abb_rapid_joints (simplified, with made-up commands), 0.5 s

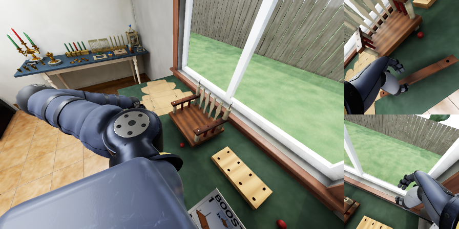R joints 116 10 -88 61 94 -67 57, 646 73 551, -1 39 -92, 99 11 3, 26, tips 15 26 124, 24 67 125, 6 67 125, -10 40 66, -21 39 60. L joints 88 135 -124 113 94 -34 -36, 153 549 84, -18 0 -98, -98 7 18, 37, tips 15 -21 124, 24 -72 126, 7 -73 125, -10 -40 66, -21 -39 59. Torso joints 731. Base. Head 66 46. Camera 84 75 684, 28 63 -72, 91 -41 0
T_ROB_R: MoveAbsJ [116.4,9.5,-87.6,61.0,93.6,-66.8,56.9], v10, fine, tool0;
T_ROB_R: g_MoveTo 26.0;
T_ROB_R: Set_thumb [14.9,25.9,124.1];
T_ROB_R: Set_index [23.7,66.7,124.9];
T_ROB_R: Set_middle [6.1,67.2,124.9];
T_ROB_R: Set_ring [-9.9,40.1,66.0];
T_ROB_R: Set_little [-21.5,38.7,60.0];
T_ROB_L: MoveAbsJ [88.1,135.3,-124.2,113.1,94.4,-33.6,-35.5], v10, fine, tool0;
T_ROB_L: g_MoveTo 37.0;
T_ROB_L: Set_thumb [14.9,-20.7,124.4];
T_ROB_L: Set_index [23.6,-72.3,125.8];
T_ROB_L: Set_middle [6.5,-73.1,125.3];
T_ROB_L: Set_ring [-9.6,-40.3,65.9];
T_ROB_L: Set_little [-21.3,-38.9,59.5];
Set_torso [731.4];
Set_base [0.0,0.0,0.0];
Set_head [66.0,46.0];

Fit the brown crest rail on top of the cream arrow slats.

T_ROB_R: MoveAbsJ [116.5,9.6,-87.6,61.1,93.6,-66.8,57.0], v10, fine, tool0;
T_ROB_R: Set_thumb [14.9,25.3,123.8];
T_ROB_R: Set_middle [6.1,67.6,124.8];
T_ROB_R: Set_ring [-9.9,40.1,65.9];
T_ROB_R: Set_little [-21.2,38.7,60.1];
T_ROB_L: MoveAbsJ [89.1,134.8,-126.1,112.2,94.5,-32.6,-36.8], v20, fine, tool0;
T_ROB_L: g_MoveTo 37.2;
T_ROB_L: Set_thumb [15.1,-20.5,124.4];
T_ROB_L: Set_index [23.6,-72.4,125.8];
T_ROB_L: Set_middle [6.5,-72.9,125.3];
T_ROB_L: Set_ring [-9.7,-39.8,66.3];
T_ROB_L: Set_little [-21.1,-38.9,59.6];
Set_base [-0.1,0.0,0.0];
